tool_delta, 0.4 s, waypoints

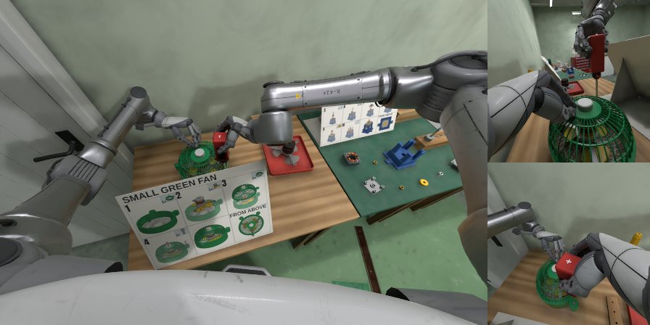R -81 482 404, -61 78 -11, -18 0 98, 36, tips 14 23 134, 26 75 136, 7 76 135, -11 72 131. L -197 598 496, 47 77 -42, -88 39 -26, 0, tips 18 -44 134, 25 -55 135, 7 -54 135, -10 -60 131. Base. Head 5 56. Camera 731, 0 83 56, 100 0 0

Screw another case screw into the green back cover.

R495498505500500500486t502540485i497477493m500488495r499492498 L496506512498503497501t500496499i499503499m500500500r499503500 B500500500 E500500
